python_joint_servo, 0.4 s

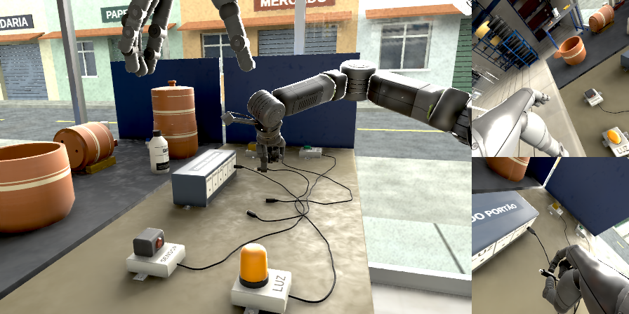R joints 129 44 -116 93 78 -104 132, 576 -345 52, -1 0 -100, 3 -100 0, 0, tips 17 35 106, 20 56 107, 6 44 65, -9 40 58, -21 40 53. L joints 144 38 -82 82 89 -97 44, 579 199 356, 0 0 -100, -100 0 0, 96, tips 15 12 123, 21 -106 124, 4 -106 125, -13 -107 122, -28 -104 102. Torso joints 104. Base. Camera 448 569 351, 22 -94 -26, -98 -22 -3
right.servo_j([2.247, 0.763, -2.022, 1.630, 1.361, -1.818, 2.303])
right.gripper.move(0.000)
right.move_thumb(0.017, 0.035, 0.106)
right.move_index(0.020, 0.056, 0.107)
right.move_middle(0.006, 0.044, 0.065)
right.move_ring(-0.009, 0.040, 0.058)
right.move_little(-0.021, 0.040, 0.053)
left.servo_j([2.512, 0.662, -1.436, 1.432, 1.547, -1.701, 0.770])
left.gripper.move(0.096)
left.move_thumb(0.015, 0.012, 0.123)
left.move_index(0.021, -0.106, 0.124)
left.move_middle(0.004, -0.106, 0.125)
left.move_ring(-0.013, -0.107, 0.122)
left.move_little(-0.028, -0.104, 0.102)
torso.move(0.104)
base.move(0.000, 0.000, 0.000)

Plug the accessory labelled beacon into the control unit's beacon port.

right.servo_j([2.132, 0.528, -1.998, 1.303, 1.415, -1.811, 2.349])
right.move_thumb(0.019, 0.044, 0.101)
right.move_index(0.021, 0.046, 0.102)
right.move_middle(0.006, 0.045, 0.063)
right.move_ring(-0.010, 0.042, 0.057)
right.move_little(-0.021, 0.041, 0.052)
left.servo_j([2.514, 0.663, -1.435, 1.434, 1.548, -1.702, 0.772])
